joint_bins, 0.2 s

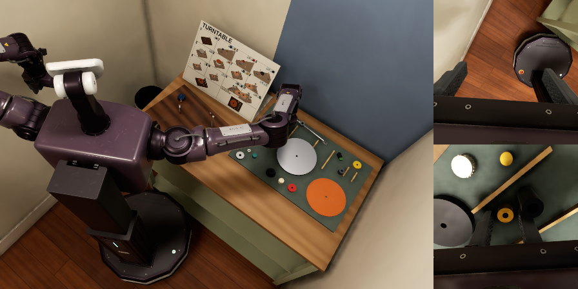R joints 98 73 -126 65 -65 14 58, 429 -599 24, 0 0 -100, 44 -90 0, 36. L joints 3 132 -12 134 -53 24 136, 328 366 192, 0 0 -100, 0 -100 0, 110. Torso joints 757. Base. Camera -368 -360 1293, 47 2 -88, 15 -99 6

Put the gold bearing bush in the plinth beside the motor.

128 128 128 128 128 128 128 26 128 128 128 128 128 128 128 255 128 128 128 128
